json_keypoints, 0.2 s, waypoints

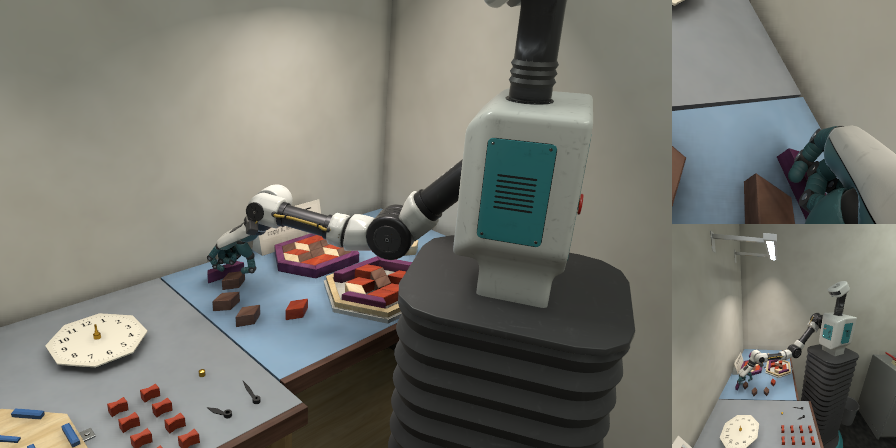R 640 -194 33, 0 0 -100, 99 16 0, 27, tips 16 18 106, 16 76 108, 6 44 74, -10 40 66, -21 39 60. Base. Camera -64 926 730, 33 -86 -39, -93 -37 2
{"arm": {"points": [640.4, -194.4, 153.2, 617.5, -197.8, 33.1, 663.4, -190.1, 33.2], "thumb": [16.0, 18.1, 106.5], "index": [16.3, 75.8, 108.0], "middle": [6.5, 43.5, 74.3], "ring": [-9.8, 40.1, 66.3], "little": [-21.4, 39.2, 59.7]}, "base": [0.0, 0.0, 0.000]}

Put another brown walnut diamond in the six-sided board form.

{"arm": {"points": [639.4, -195.0, 138.2, 618.6, -198.0, 18.2, 660.5, -191.1, 18.3], "thumb": [17.0, 23.1, 106.5], "index": [17.3, 70.8, 108.0], "ring": [-9.9, 40.2, 66.1], "little": [-21.2, 39.2, 59.8]}, "base": [0.1, 0.0, 0.000]}
